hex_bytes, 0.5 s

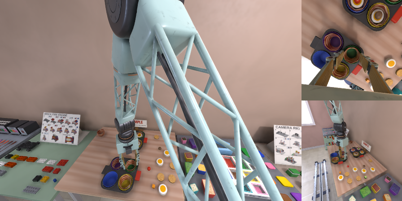R -137 678 429, 0 100 0, 95 0 32, 70. Base. Camera 1597, 0 44 90, 100 0 0

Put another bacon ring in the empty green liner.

7FE801802800800800869800800800
